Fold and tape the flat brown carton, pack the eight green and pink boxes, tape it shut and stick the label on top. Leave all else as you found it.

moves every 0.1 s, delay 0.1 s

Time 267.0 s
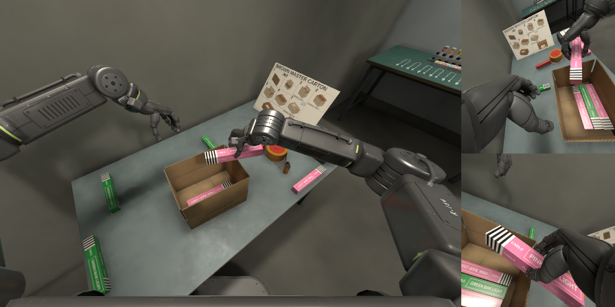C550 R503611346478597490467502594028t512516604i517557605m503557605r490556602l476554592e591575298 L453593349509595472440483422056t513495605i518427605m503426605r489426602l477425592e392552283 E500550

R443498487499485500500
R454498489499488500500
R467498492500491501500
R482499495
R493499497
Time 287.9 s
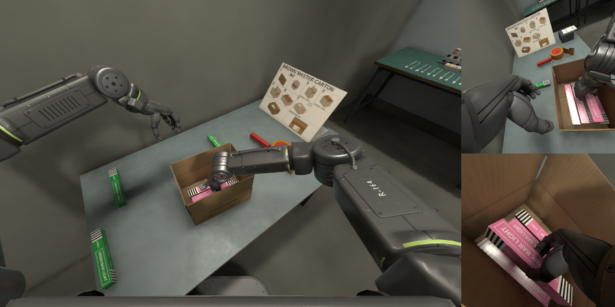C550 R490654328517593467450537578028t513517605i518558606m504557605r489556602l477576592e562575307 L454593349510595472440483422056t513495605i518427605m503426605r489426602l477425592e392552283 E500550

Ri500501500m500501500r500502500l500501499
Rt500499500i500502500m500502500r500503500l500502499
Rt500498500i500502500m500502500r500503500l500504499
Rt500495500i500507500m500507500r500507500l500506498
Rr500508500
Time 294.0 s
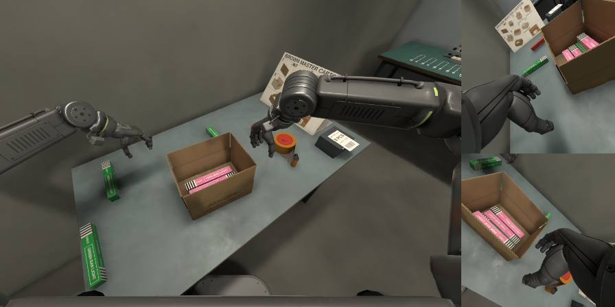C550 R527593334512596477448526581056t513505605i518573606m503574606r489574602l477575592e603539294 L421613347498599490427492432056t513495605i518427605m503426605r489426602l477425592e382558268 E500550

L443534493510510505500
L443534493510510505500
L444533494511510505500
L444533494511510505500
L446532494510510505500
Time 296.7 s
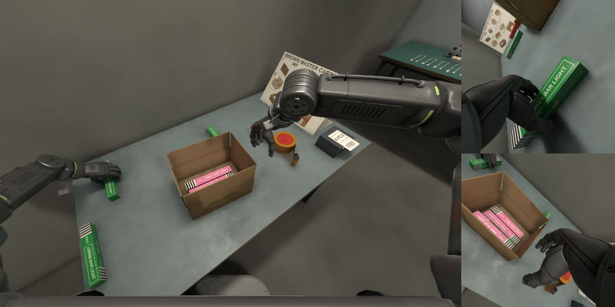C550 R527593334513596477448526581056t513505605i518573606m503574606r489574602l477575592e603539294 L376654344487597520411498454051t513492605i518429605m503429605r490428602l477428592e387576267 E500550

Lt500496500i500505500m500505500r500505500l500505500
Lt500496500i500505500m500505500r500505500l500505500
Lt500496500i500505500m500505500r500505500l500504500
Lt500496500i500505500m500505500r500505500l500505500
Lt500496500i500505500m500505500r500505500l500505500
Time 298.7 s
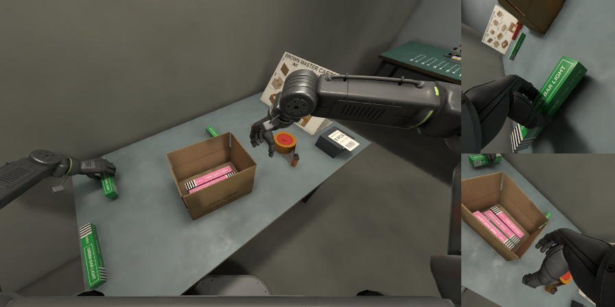C550 R527593333513596477448526581056t513505605i518573606m503574606r489574602l477575592e603539294 L376646344487597520411498454028t513483605i517441605m503442605r489444602l476446592e384572265 E500550

L501465499
L501479499
hold
hold
Lt499486497
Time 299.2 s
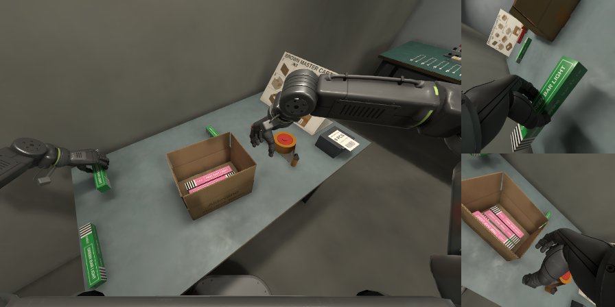C550 R527593334513596477448526581056t513505605i518573606m503574606r489574602l477575592e603539294 L376635344487597520411498454028t513483605i517441605m503442605r489444602l476446592e380566261 E500550

hold
hold
B500497504
B500492511
B500486520
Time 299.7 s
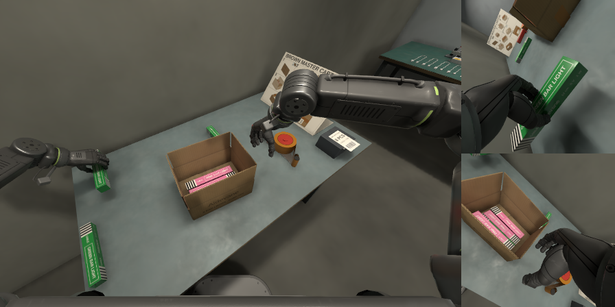C550 R527593334513596477448526581056t513505605i518573606m503574606r489574602l477575592e604539294 L376635344487597520411498454028t513483605i517441605m503442605r489444602l476446592e381566261 E500550

B501480528
B501474536
R502500499 B501469543
B501464549
B502460556
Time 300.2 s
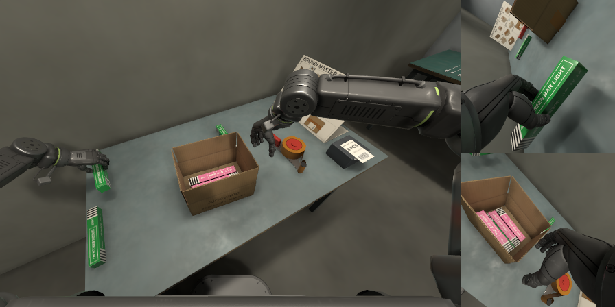C550 R527593334513596477448526581056t513505605i518573606m503574606r489574602l477575592e603539292 L376635344487597520411498454028t513483605i517441605m503442605r489444602l476446592e380566263 E500550

B503456562
B503453567
B503449571
B504446575
B505444578
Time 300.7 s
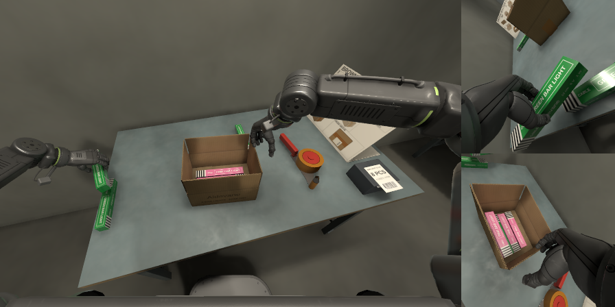C550 R527593334513596477448526581056t513505605i518573606m503574606r489574602l477575592e603539291 L376635344487597520411498454028t513483605i517441605m503442605r489444602l476446592e379566265 E500550

B505443580
B504442581
B504442582
B505442582
B505443581
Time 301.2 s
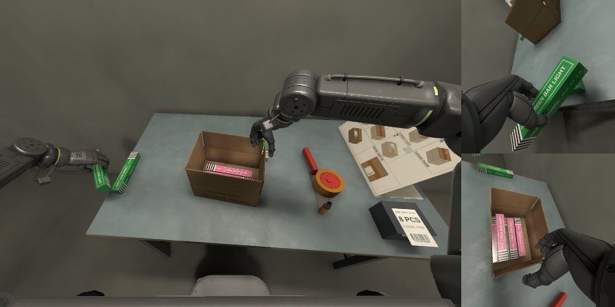C550 R527593334513596477448526581056t513505605i518573606m503574606r489574602l477575592e602539291 L376635344487597520411498454028t513483605i517441605m503442605r489444602l476446592e379566265 E500550

B504444579
B504446576
B504449572
B503452567
B502455562
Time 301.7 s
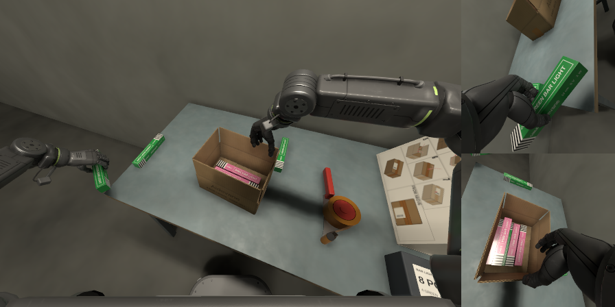C550 R527593334512596477448526581056t513505605i518573606m503574606r489574602l477575592e603539295 L376635344487597520411498454028t513483605i517441605m503442605r489444602l476446592e380566261 E500550

B502459557
B502464551
B502469544
B501474537
Lt498486497i501508499r501503499 B500479529
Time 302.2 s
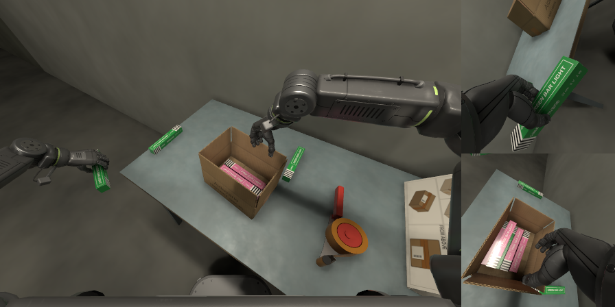C550 R527593334512596477448526581056t513505605i518573606m503574606r489574602l477575592e602539293 L376635344487597520411498454028t513483605i517441605m503442605r489444602l476446592e379566263 E500550

B500485521
B500491513
hold
hold
hold
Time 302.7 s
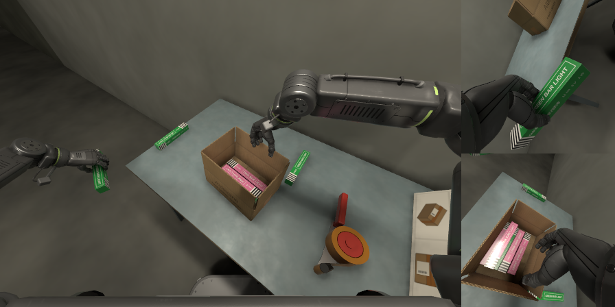C550 R527593334512596477448526581056t513505605i518573606m503574606r489574602l477575592e603539294 L376635344487597520411498454028t512483605i519442606m503442605r490444602l476446592e380566261 E500550

hold
hold
Lt501486497i499507498r500503499
hold
hold
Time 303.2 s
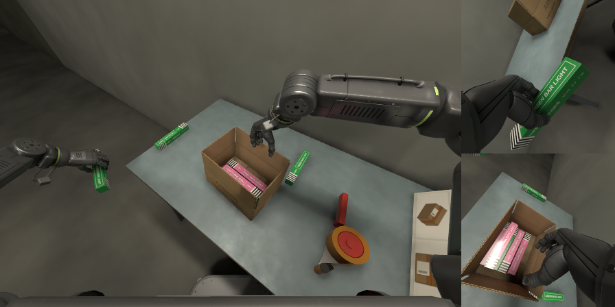C550 R527593334512596477448526581056t513505605i518573606m503574606r489574602l477575592e603539294 L376635344487597520411498454028t512483605i518442606m503442605r490444602l476446592e380566261 E500550

R511499499 L504498505501500498500
R523499499 L508496512502501496500
R539500499 L516493520503502494500
R547500499 L524489527504502493500
R545500499 L533484533504501493500
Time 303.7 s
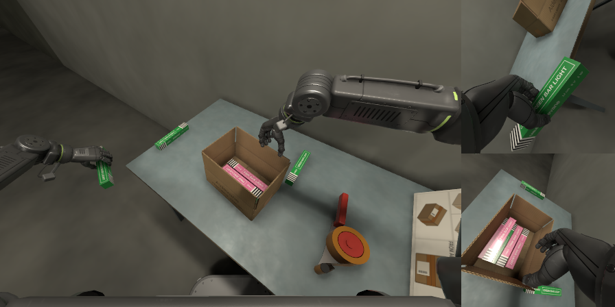C550 R534593334512597477448526581056t513505605i518573606m503574606r489574602l477575592e608540290 L378634348491597522411502455028t513483605i518442606m503442605r490444602l476446592e382567264 E500550

R536499499 L540479535503501494500
R521499499 L547475534502501495500
R510500499 L550473531502500497500
L554472527e507489516
L556472523500499500500e508489516
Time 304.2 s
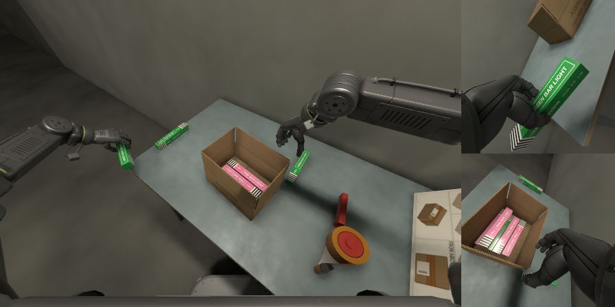C550 R547593334512597477448526581056t513505605i518573606m503574606r489574602l477575592e616542282 L398625364500597526411512456028t513483605i518442606m503442605r490444602l476446592e387568273 E500550

L558471519e508486515
L559471516499498501500
L560472512499498502500
L561473509498497503500
L562474506498497504500
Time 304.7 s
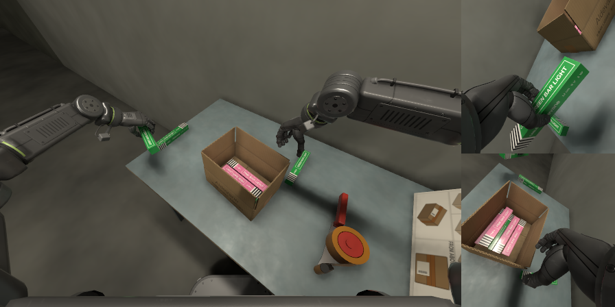C550 R547593334513596477448526581056t513505605i518573606m503574606r489574602l477575592e616542282 L423613372498597524412510454028t513483605i518442606m503442605r490444602l476446592e390562280 E500550

L563474503498497504500
L564476499498497504500e518482522
L564477496497497504500e521482523
L564479492496497505500e524481524
L564481488496496505500e527482525
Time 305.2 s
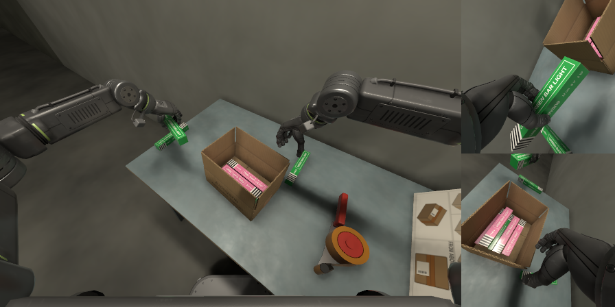C550 R547593334512596477448526581056t513505605i518573606m503574606r489574602l477575592e616542282 L451603373490597520414502450028t513483605i518442606m503442605r490444602l476446592e397555289 E500550

L564484484496496505500e529483524
L563485481496496505500e531484523
L562488477496496505500e533485522
L561490474496495506500e536485521
L560494470496495506500e539485520
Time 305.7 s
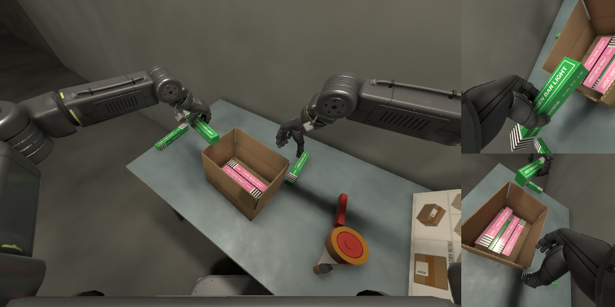C550 R547594334512596477448526581056t513505605i518573606m503574606r489574602l477575592e616543282 L478597366481597513417491445028t513483605i518442606m503442605r490444602l476446592e409548299 E500550

L558496467496495506500
L556498464496495505500
L553501462496495505500
L548502463496496504500
L541504465496497504500t502486497m500503500
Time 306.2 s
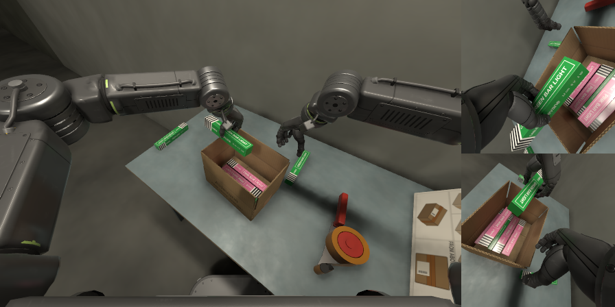C550 R547593334512596477448526581056t513505605i518573606m503574606r489574602l477575592e616542282 L503595351471596505423480439028t513483605i518442606m503442605r490444602l476446592e426542306 E500550

L532504470497497503500
L522504477498498502500
L512502486
hold
hold
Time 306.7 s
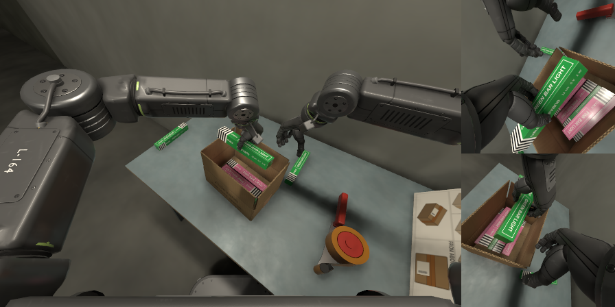C550 R547593334512596477448526581056t513505605i518573606m503574606r489574602l477575592e615542282 L514597341467595501426475438028t514483605i518441606m503443605r490444602l476446592e438541309 E500550

Lt499486497i500508498m500503499
hold
L499499499500499500500
hold
R498499499
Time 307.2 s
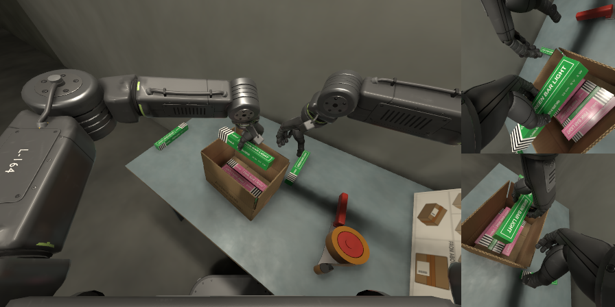C550 R547593334512596477448526581056t513505605i518573606m503574606r489574602l477575592e615542282 L515597340468595501426475437028t513483605i518442606m503443605r490444602l476446592e438541309 E500550

hold
R497499499
hold
hold
hold
L500509499499503500500
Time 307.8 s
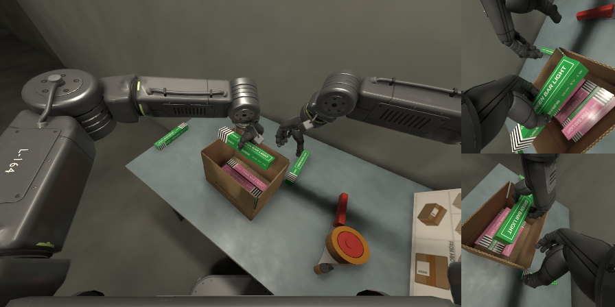C550 R546593334512596477448526581056t513505605i518573606m503574606r489574602l477575592e615542282 L515597340467595500426475437028t513483605i518442606m503443605r490444602l476446592e438541309 E500550

L500521500498505501500e505510502
L500537501496505502500e508519503
L499547500496503503500e511523503
Re500498500 L499556499495501504500
L499558498496500504500
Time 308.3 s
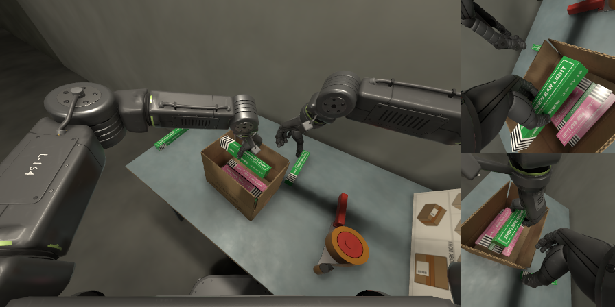C550 R546593334512596477448526581056t513505605i518573606m503574606r489574602l477575592e615542282 L515611341465594498424470442028t513483605i518442606m503443605r490444602l476446592e440546310 E500550

L498553498
R499499498 L499547498499500501500
L498539498
L499532499
L498527498
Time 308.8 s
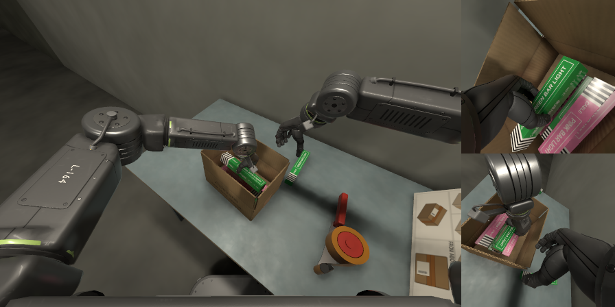C550 R546593334512597477448526581056t513505605i518573606m503574606r489574602l477575592e615542282 L515633341462592494425465443028t513483605i518442606m503443605r490444602l476446592e445559310 E500550

L497523497
L493515493
L490507489
L487502487e489496500
L487500487e489495500
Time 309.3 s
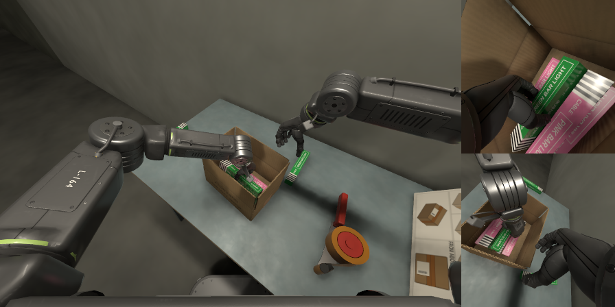C550 R546593334512596477448526581056t513505605i518573606m503574606r489574602l477575592e615542282 L512641338462592494425466443028t513483605i518441606m503443605r490444602l476446592e444564309 E500550

L490499490t498486497m500504498e492496500
Lt499490498i500506499m500503499r500502500e494500499
L497499497t500496500i500502500m500501500r500501500
Lt500501500i500499500m500499500r500499500l500499500
Lt500501500i500499500m500499500l500498500
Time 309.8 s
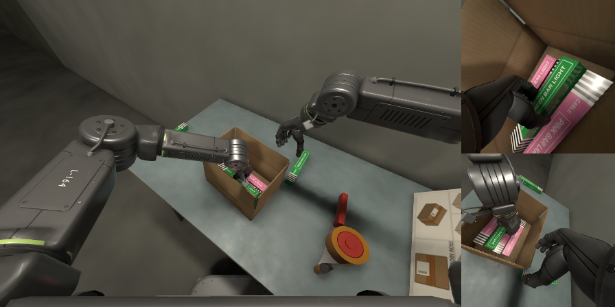C550 R546593334512596477448526581056t513505605i518573606m503574606r489574602l477575592e615542282 L510641335462592495425466443030t513484605i518441606m503442605r489444602l476446592e441563309 E500550

Lt500502500i500498500m500498500r500498500l500497500
Lt500502500i500498500m500497500r500497500l500497500
Lt500505500i500494500m500493500r500492500l500493500
Lt500503500r500492500l500489500
Lt499501500
